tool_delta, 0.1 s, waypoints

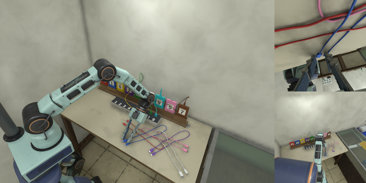R -36 840 597, -43 68 -59, 80 -1 -60, 31. Base. Camera 865, 2 62 78, 100 -3 0

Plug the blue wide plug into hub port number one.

R500500502501500500470 B500500500
